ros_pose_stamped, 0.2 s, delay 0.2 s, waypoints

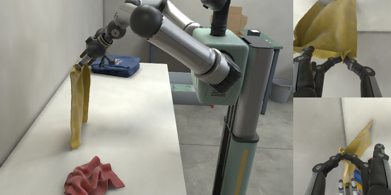R 623 -177 1204, 66 20 -72, -75 7 -66, 1, tips 0 -8 145, 23 88 141, 0 11 145, -23 78 145. L 626 20 1208, 68 -15 -72, 15 99 -5, 1, tips 0 12 143, 23 -77 145, 0 -7 143, -23 -78 145. Base. Camera 344 1246 1625, -1 -91 -41, -100 -1 5
right_pose: {position: {x: 0.6228, y: -0.1766, z: 1.2042}, orientation: {x: -0.659, y: 0.654, z: -0.175, w: 0.327}}
right_gripper: {position: 0.0013}
right_thumb: {thumb_x: 0.0000, thumb_y: -0.0080, thumb_z: 0.1448}
right_index: {index_x: 0.0230, index_y: 0.0875, index_z: 0.1410}
right_middle: {middle_x: 0.0000, middle_y: 0.0110, middle_z: 0.1455}
right_ring: {ring_x: -0.0230, ring_y: 0.0781, ring_z: 0.1448}
left_pose: {position: {x: 0.6263, y: 0.0203, z: 1.2080}, orientation: {x: 0.062, y: 0.925, z: -0.054, w: 0.372}}
left_gripper: {position: 0.0012}
left_thumb: {thumb_x: 0.0000, thumb_y: 0.0119, thumb_z: 0.1430}
left_index: {index_x: 0.0230, index_y: -0.0775, index_z: 0.1455}
left_middle: {middle_x: 0.0000, middle_y: -0.0070, middle_z: 0.1431}
left_ring: {ring_x: -0.0230, ring_y: -0.0779, ring_z: 0.1448}
base: {forward: 0.0000, left: 0.0000, turn_left: 0.000}

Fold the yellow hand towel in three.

right_pose: {position: {x: 0.6003, y: -0.1758, z: 1.1876}, orientation: {x: -0.679, y: 0.642, z: -0.177, w: 0.310}}
right_gripper: {position: 0.0000}
right_thumb: {thumb_x: 0.0000, thumb_y: 0.0179, thumb_z: 0.1286}
right_index: {index_x: 0.0230, index_y: 0.0892, index_z: 0.1403}
right_middle: {middle_x: 0.0000, middle_y: -0.0263, middle_z: 0.1218}
right_ring: {ring_x: -0.0230, ring_y: 0.0777, ring_z: 0.1449}
left_pose: {position: {x: 0.6041, y: 0.0206, z: 1.1915}, orientation: {x: 0.064, y: 0.920, z: -0.056, w: 0.382}}
left_gripper: {position: 0.0000}
left_thumb: {thumb_x: 0.0000, thumb_y: -0.0098, thumb_z: 0.1310}
left_index: {index_x: 0.0230, index_y: -0.0782, index_z: 0.1451}
left_middle: {middle_x: 0.0000, middle_y: 0.0231, middle_z: 0.1241}
left_ring: {ring_x: -0.0230, ring_y: -0.0776, ring_z: 0.1450}
base: {forward: -0.0002, left: -0.0003, turn_left: 0.000}
